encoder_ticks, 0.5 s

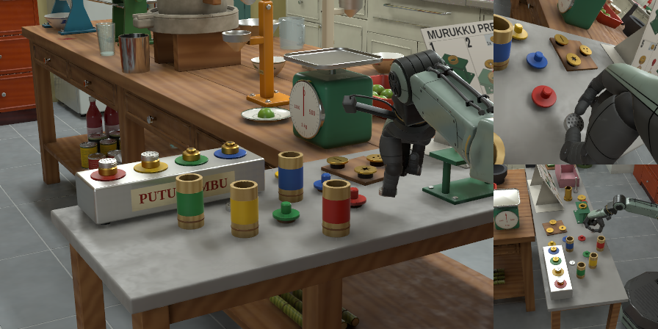R joints 36 -3 104 -12 -65 30, 466 -299 43, 9 4 -99, 47 -88 0, 12, tips 22 34 129, 24 76 131, 8 53 80, -13 49 72. Torso joints 735. Camera -219 866 520, 62 -72 -30, -76 -65 -2
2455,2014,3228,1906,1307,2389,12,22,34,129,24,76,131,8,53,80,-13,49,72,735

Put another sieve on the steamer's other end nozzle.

2336,2154,3168,1844,1199,2493,0,22,39,126,25,68,127,8,54,77,-13,51,68,735
